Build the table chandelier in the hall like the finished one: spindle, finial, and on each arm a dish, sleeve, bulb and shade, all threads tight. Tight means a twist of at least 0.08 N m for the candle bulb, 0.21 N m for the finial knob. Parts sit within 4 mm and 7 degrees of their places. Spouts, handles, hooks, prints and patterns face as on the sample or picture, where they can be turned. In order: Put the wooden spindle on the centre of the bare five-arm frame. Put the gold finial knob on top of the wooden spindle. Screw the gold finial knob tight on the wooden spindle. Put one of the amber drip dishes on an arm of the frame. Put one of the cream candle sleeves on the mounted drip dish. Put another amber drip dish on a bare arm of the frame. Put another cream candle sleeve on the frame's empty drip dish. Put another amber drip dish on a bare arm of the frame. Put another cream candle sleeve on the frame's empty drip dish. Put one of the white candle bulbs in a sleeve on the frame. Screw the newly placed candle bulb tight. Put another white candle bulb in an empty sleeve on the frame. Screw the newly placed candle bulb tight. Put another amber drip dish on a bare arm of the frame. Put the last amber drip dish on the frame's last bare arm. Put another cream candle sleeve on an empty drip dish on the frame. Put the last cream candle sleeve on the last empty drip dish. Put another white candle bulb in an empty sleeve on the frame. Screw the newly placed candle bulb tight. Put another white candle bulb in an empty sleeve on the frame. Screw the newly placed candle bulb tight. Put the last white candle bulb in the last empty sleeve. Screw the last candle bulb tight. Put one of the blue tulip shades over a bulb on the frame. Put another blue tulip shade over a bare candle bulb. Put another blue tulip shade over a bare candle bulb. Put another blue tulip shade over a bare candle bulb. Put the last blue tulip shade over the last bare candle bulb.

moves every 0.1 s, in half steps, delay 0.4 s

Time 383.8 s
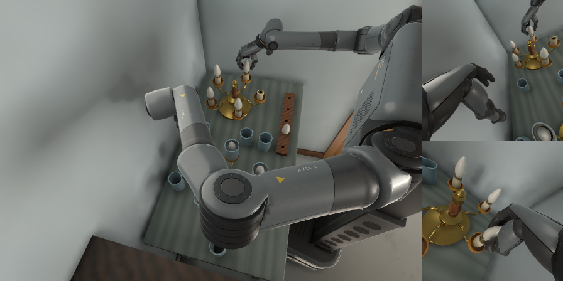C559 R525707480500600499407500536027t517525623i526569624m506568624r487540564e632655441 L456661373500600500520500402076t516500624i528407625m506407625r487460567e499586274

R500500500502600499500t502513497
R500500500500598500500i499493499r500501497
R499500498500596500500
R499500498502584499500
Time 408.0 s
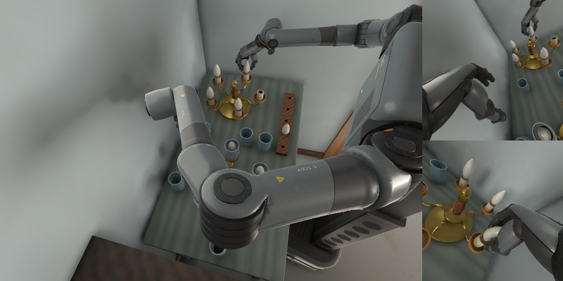C559 R525708480500600499402500521028t516524624i526569625m506568624r487540566e632651445 L456662373500600500520500402076t516500624i528407625m506407625r487460567e499586274

R498498501502600499500r500500497
R498498499502600501500r500500497
R499498498502600499500e409512466
R499498498500596500500
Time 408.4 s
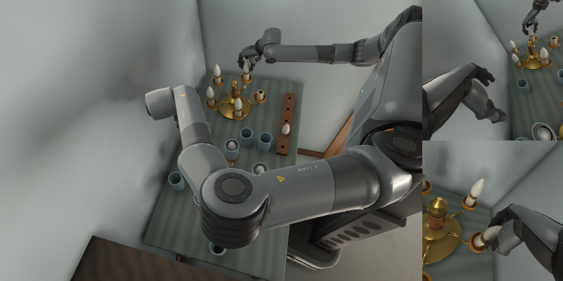C559 R525709479500600499437501578026t517526623i526569624m506567624r487540561e624664431 L456661373500600500520500402076t516500624i528407625m506407625r487460567e499586274

R498498499502582499500m500496499r500501499
R498498499501562498500
R499498498499536498500
Rm500495498r500501499
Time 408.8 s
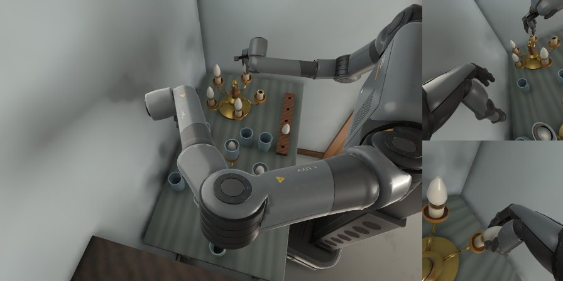C559 R525709479499600500507500600026t517525623i525568625m506566624r487540558e606667423 L456662373500600500520500402076t516500624i528407625m506407625r487460567e499586274

R500498500
hold
hold
hold
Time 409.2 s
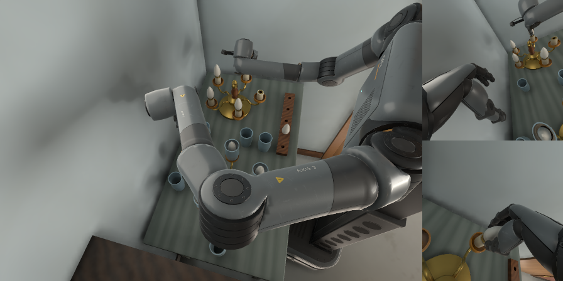C559 R525709479500600500545500590026t516525623i525568625m506567624r487542557e596666420 L456662373500600500520500402076t516500624i528407625m506407625r487460567e499586274

hold
R500496500
hold
hold
R499496498500498500500t501507499i500496499m500498499
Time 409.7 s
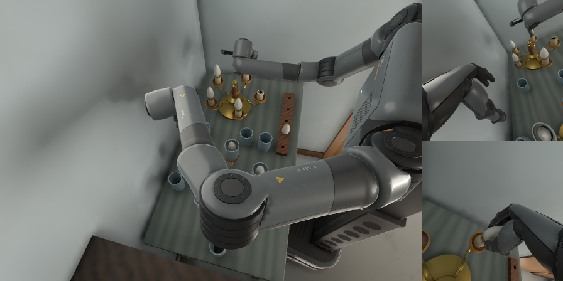C559 R525709479500600500544500590026t516525623i525568625m506567624r487542557e596666420 L456662373500600500520500402076t516500624i528407625m506407625r487460567e499586274

R499496498500494500500t500501500i500500501m500499500
R500496500500490500500t500499500i500501500m500501500
R500498500500484500500t500498500i500501500m500501500
R500498500500468500500i500502499m500502499
R500500500500448500500t500498500i500503500m500503500
R502500499500426500500t500494500i501507500m500508500r500499504e578504525
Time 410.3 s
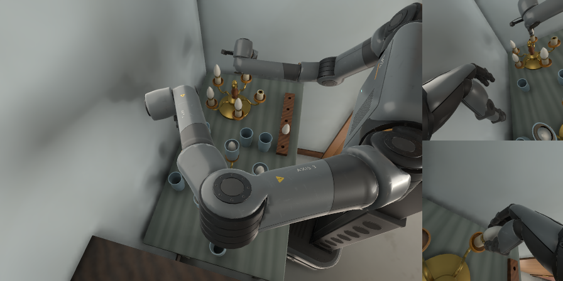C559 R525708479500600500539500592030t516523624i526570626m506568625r487542557e598666421 L456662373500600500520500402076t516500624i528407625m506407625r487460567e499586274

R502500499498410501500r500498506
R502500501498404501500i500503499m500504500r500498506
R502502501500404500500r500500505
R502502501500404500500r500500504e573464552
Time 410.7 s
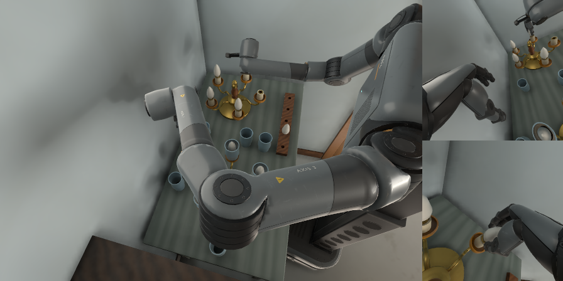C559 R524708479500600500494500600039t516519624i526575625m506574625r487541559e609667424 L456662373500600500520500402076t516500624i528407625m506407625r487460567e499586274

R500500500498404501500
R500500500498402501500
R501498502498406501500r500500501
R501498504498420501500
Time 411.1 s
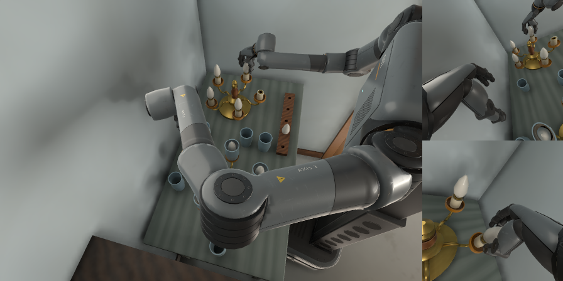C559 R525708479501600501429500570043t516517624i526577624m506577624r487540566e626663433 L456662373500600500520500402076t516500624i528407625m506407625r487460567e499586274

R499496504498440501500
R498498501498466501500
R500498500
hold
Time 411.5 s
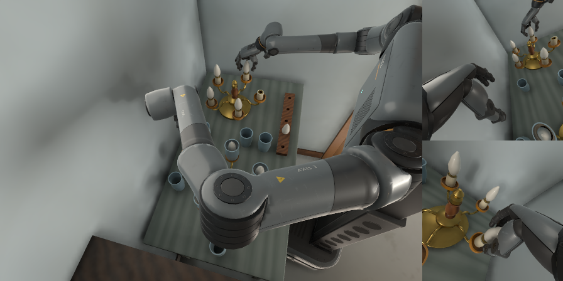C559 R525708479500600501401500513043t516517624i526577624m506577624r487540567e632649446 L456661373500600500520500402076t516500624i528407625m506407625r487460567e499586274

hold
hold
hold
R500502500
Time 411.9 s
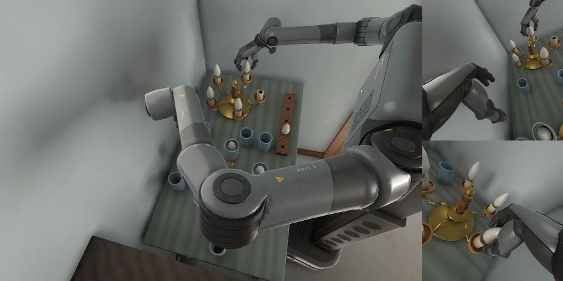C559 R524708479500600500400500503043t516517624i526577624m506577624r487540567e631646449 L456662373500600500520500402076t516500624i528407625m506407625r487460567e499586274

R500504500
hold
hold
hold
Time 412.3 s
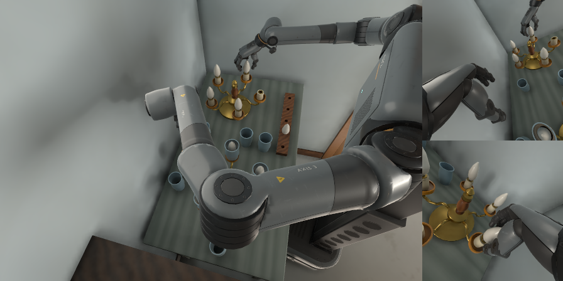C559 R524708479500600500400500503043t516517624i526577624m506577624r487540567e631646449 L456662373500600500520500402076t516500624i528407625m506407625r487460567e499586274

R500498500500502500500t500506500i500495500m500495500
R500498500500506500500t500512500i499489500m500489500
R502500499500508500500t500512500i499489500m500488500
R502500499500512500500t501502500i500501500m500499500
R500500500500530500500t501505498i500500499m500501499r500500498
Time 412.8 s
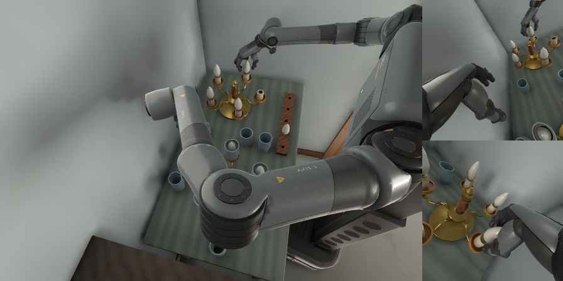C559 R524708479500600500400500504041t516518624i526575624m506575625r487540567e631646449 L456662373500600500520500402076t516500624i528407625m506407625r487460567e499586274

R500500500500550500500t502510497i500497499m500498498r500500497
R499500498500574500500t502512497i500495499m500496498r500500497
R498500499502592501500t501513497i499492499m500494498r500500497
R498500499502598501500r500500497
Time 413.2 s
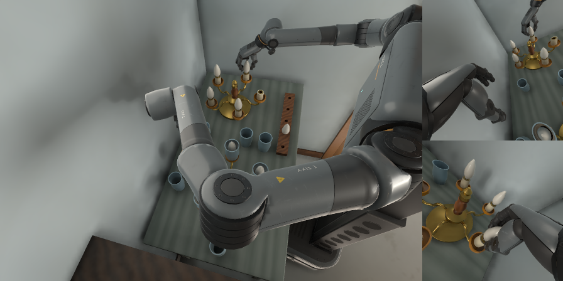C559 R525708479500600500402500522028t516525623i526570624m506569624r487540566e632649447 L456662373500600500520500402076t516500624i528407625m506407625r487460567e499586274

R498498499502598499500r500500497
R498500501502600499500r500500497
R498500501502600499500t502513497r500500497
R500498500502600499500
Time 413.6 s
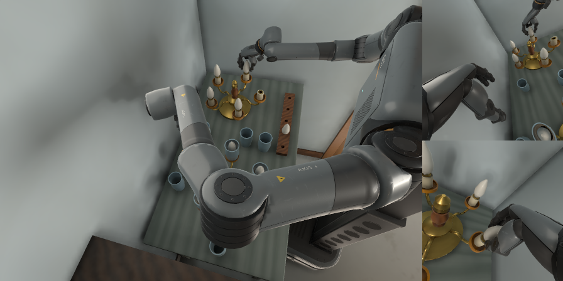C559 R525709479500600499431500572026t516526623i526569625m506568624r487540562e628661435 L456661373500600500520500402076t516500624i528407625m506407625r487460567e499586274

R500500500502598499500t503513497r500501498
R500500500502582499500
R500498500502564499500
R500498500500536500500t506513497r500501499
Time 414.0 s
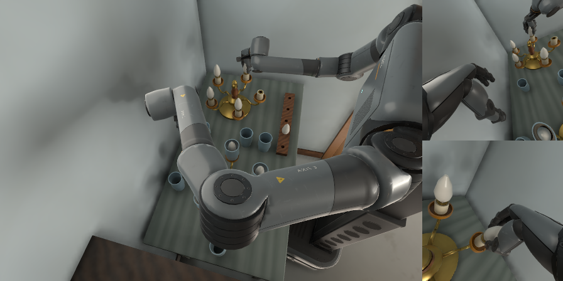C559 R525709479499600499508501600026t515526623i525569625m506568624r487540558e611667424 L456662373500600500520500402076t516500624i528407625m506407625r487460567e499586274

R498498501
hold
R500498500
Rt507513497r500501500
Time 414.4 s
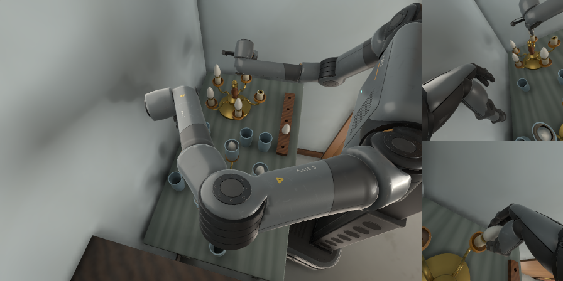C559 R525709479499600500545500590026t513526623i526569625m506567624r487541557e597666420 L456662373500600500520500402076t516500624i528407625m506407625r487460567e499586274

hold
R500496500
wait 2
R498496501500500500500t503507499i500497499m500498500
R497496503500496500500t499500500i500501500m500499500
R497496503500490500500t500499500m500501500
R498496501500484500500t500499500i500502500m500502500e517502510
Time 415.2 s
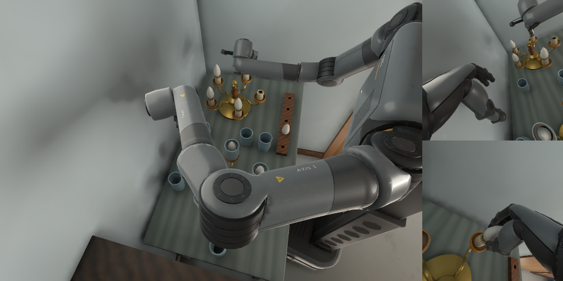C559 R525709479500600500545500590026t515526623i526569625m506567624r486543557e596666420 L456662373500600500520500402076t516500624i528407625m506407625r487460567e499586274

R500498500500468500500t501499500i500502500m500502500
R500502500500448500500t501498500i500503500m500502500
R502502499500428500500t502494500i501506500m500506500r500499504
R504500499500412500500t502494500m500506500r500499505e590498530
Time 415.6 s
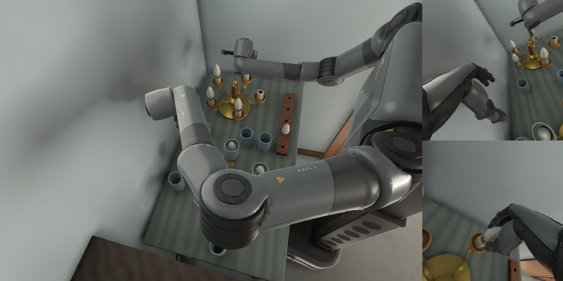C559 R524708479500600500538500593030t514523623i526570625m506569624r486543557e598666421 L456661373500600500520500402076t516500624i528407625m506407625r487460567e499586274

R504500499499404498500t501496500i500503500r500499505
R501500498498402499500t501499500r500499505
R499502498498402501500r500499505
R500500500498404501500e562454557
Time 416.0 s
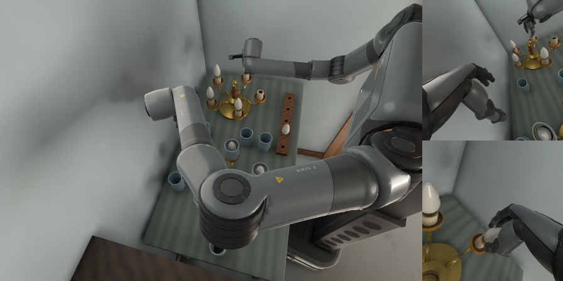C559 R524708479500600500478500597042t516517623i526576625m506576624r487542561e613667426 L456661373500600500520500402076t516500624i528407625m506407625r487460567e499586274

R502500499498404501500
R502498501498404501500
R502498501499420502500
R501498502499440502500
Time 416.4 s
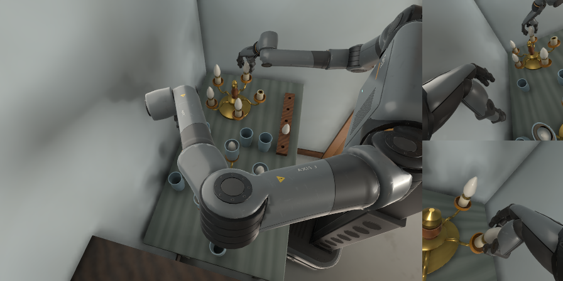C559 R524708479501600500424500564043t517517623i526577625m506576624r487541566e628660436 L456662373500600500520500402076t516500624i528407625m506407625r487460567e499586274

R500498500498466501500
R501498502498488501500
hold
hold
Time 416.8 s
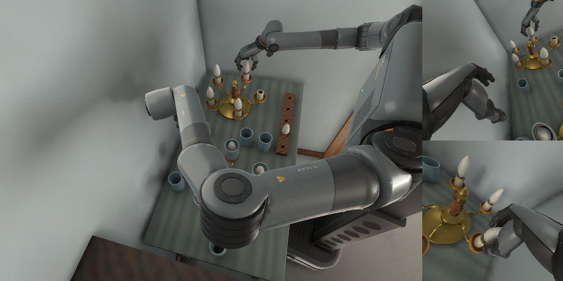C559 R524708479500600501400500509043t517517623i526577625m506576624r487541566e632648448 L456661373500600500520500402076t516500624i528407625m506407625r487460567e499586274

hold
R500500500
R499502498
hold
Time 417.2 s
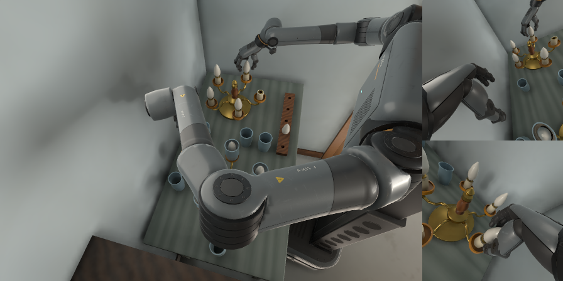C559 R524708479499600500400499504043t517517623i526577625m506576624r487541566e631646449 L456662373500600500520500402076t516500624i528407625m506407625r487460567e499586274

hold
hold
R500500500499504498500t500505500i499494500m500495500
R500500500499506498500t500511500i499489500m500489500
R500500500500508500500t500512500i499488500m500488500
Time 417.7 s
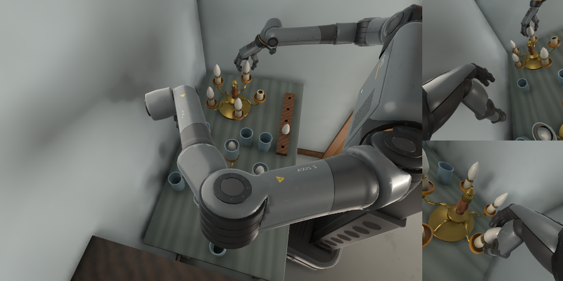C559 R524708479499600500400499504043t517517623i526577625m506576624r487541566e631647448 L456662373500600500520500402076t516500624i528407625m506407625r487460567e499586274

R502500499501512502500t500506500i499494500m500495500
R500500500500528500500t501501499i500499499m500499499
R500502500500550500500t502507498i500497498m500497498r500500499
R500502500500574500500t502512497i500494498m500494498r500500497
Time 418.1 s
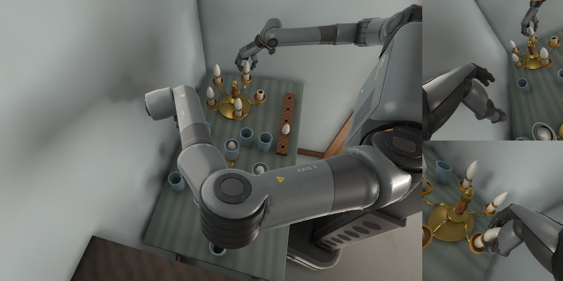C559 R524709479500600500400500508028t516523624i525568625m506568625r487541566e631647448 L456662373500600500520500402076t516500624i528407625m506407625r487460567e499586274

R500500500502590499500
R500498500502598499500t502512498m500494498r500500497
R501498502502600501500t503511498r500500497
R501498504502600501500m500492497
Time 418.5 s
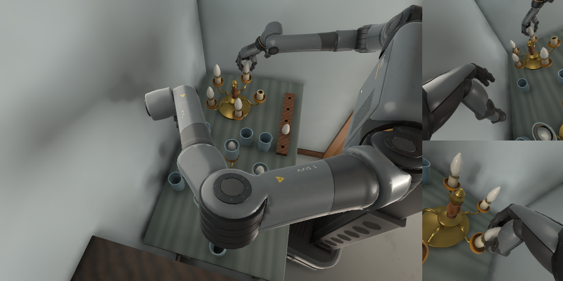C559 R524709479500600499414501551026t516525623i525567624m506568625r487541564e632654442 L456662373500600500520500402076t516500624i528407625m506407625r487460567e499586274

R503498503502600499500r500500497 L502498501
R505498503502600499500
R502498501502596499500t504511498r500501497e405496474 L502500501
R500496500501584498500
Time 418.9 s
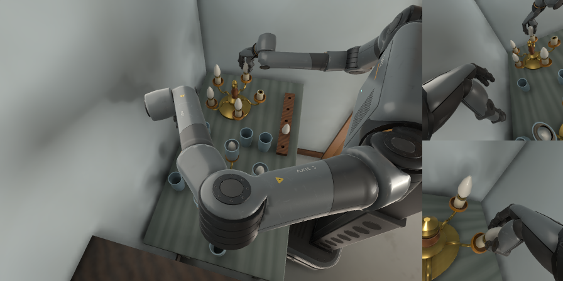C559 R524709479499600499463500593026t515525623i525566624m506569625r487541561e620666429 L456662373500600500520500402076t516500624i528407625m506407625r487460567e499586274

R496496499502564499500t505512497i499493498m500496499r500501498 L499500498
R494496500500534500500
R498496501500512500500
R498496501t507512498r500501499
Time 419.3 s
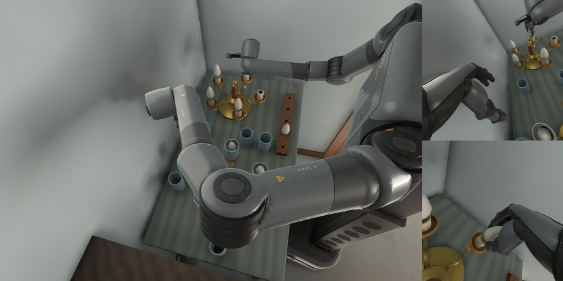C559 R525709479500600500532500595025t514525623i525568625m506565623r487542558e601666422 L456662374500600500520500402076t516500624i528407625m506407625r487460567e498586275

hold
Rt505509498i499494499m500497499
R498496501t501503500i500498500m500499500
R498492501t499500500i500501500m500501500r500499501
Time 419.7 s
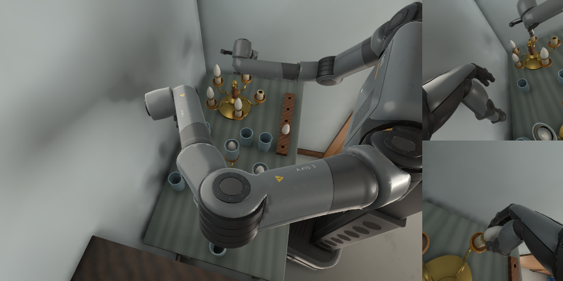C559 R525709479500600500546500589026t515525623i525568625m506566624r486543556e596665421 L456661374500600500520500402076t516500624i528407625m506407625r487460567e499586274

R498486501t499499500m500501500
R500476500t499499499i500502499m500501499
R501456498t500498499m500501499
R501438496500498500500t500495500i501505500m500506500r500500501
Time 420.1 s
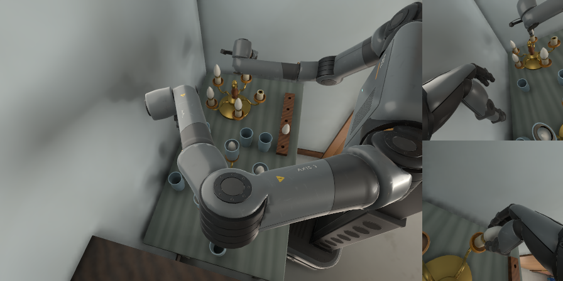C559 R525709479500600500546500589028t515524624i525569625m506568624r486543556e596665421 L456661373500600500520500402076t516500624i528407625m506407625r487460567e499586274

R504426491499486498500t502490501i501510501m500511501r500499505
R510426485499474498500r500499505e527504515
R517448472500456500500t502495500m500506500r500499506e556514513
R524476462498440501500r500499505e579518506 L502498501
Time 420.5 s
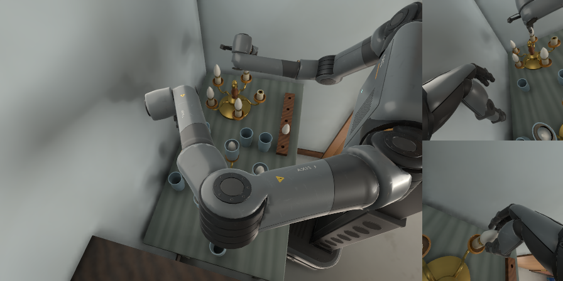C559 R524697479500600500545500590037t514520623i526573624m506573624r487542558e595664422 L456661373500600500520500402076t516500624i528407625m506407625r487460567e499586274

R528492459499434498500
R526500459499434498500r500500502
R521508456500434500500 L499502498
R519514457498434501500
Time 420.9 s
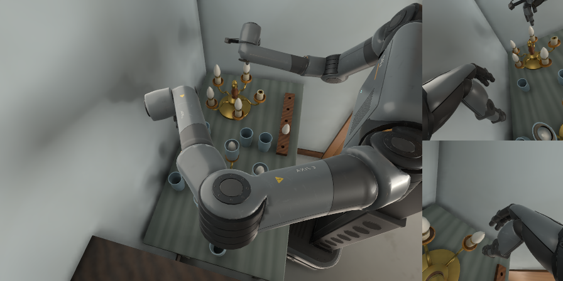C559 R527688473500600500515500599051t516513624i527580625m506580624r487540565e607667424 L456662373500600500520500402076t516500624i528407625m506407625r487460567e499586274

R521516458498434499500
R524518460500434500500e586482508 L500498500
R526520459500434500500e585474513
R524520460498434501500
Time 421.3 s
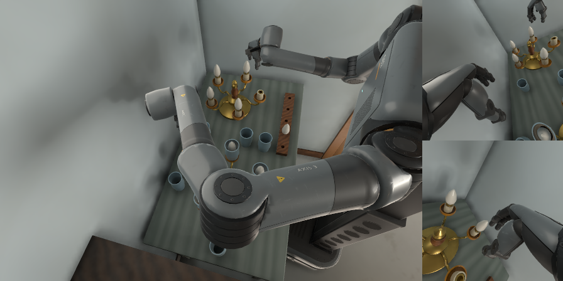C559 R533689463500600500459500591051t516513623i527580625m506581624r487540566e626668424 L456662373500600500520500402076t516500624i528407625m506407625r487460567e499586274

R522520460498434501500
R524520460498434501500
R524520460498434499500
R522520460498434499500
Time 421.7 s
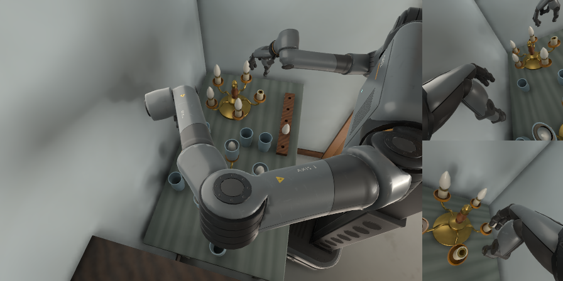C559 R538693455500600501424500564051t516513623i527580625m506581624r487540566e644663426 L456661373500600500520500402076t516500624i528407625m506407625r487460567e499586274

R522518462498436501500
R524520462498434501500
R522520462500434500500
R522518462499434498500
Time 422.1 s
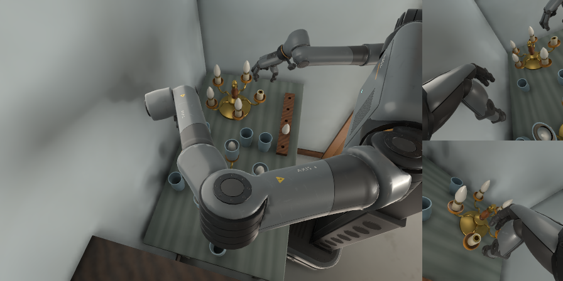C559 R543697445500600500402500519051t516513623i527580625m506581624r487540566e656653432 L456661373500600500520500402076t516500624i528407625m506407625r487460567e499586274

R522518462499434498500
R522520462498434499500
R522520462498434499500e474484526
R520518463499434498500
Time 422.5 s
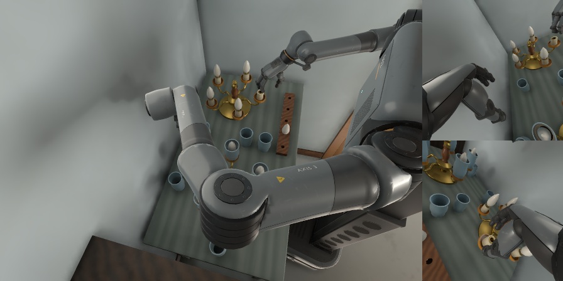C559 R549702435500600501407500463051t516513623i527580625m506581624r487540566e658641441 L456661373500600500520500402076t516500624i528407625m506407625r487460567e499586274

R522518460499434498500
R522518462499434498500
R522520460500432500500
R522518460500434500500
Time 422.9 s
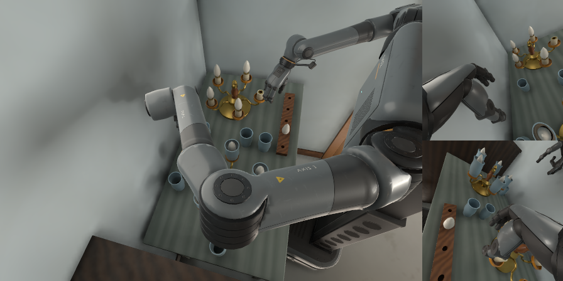C559 R554706426500600500437500422051t516513623i527580625m506581624r487540566e653636447 L456661373500600500520500402076t516500624i528407625m506407625r487460567e499586274

R522518460499434498500
R521518458499434498500
R521520458499434498500
R522520460499434498500
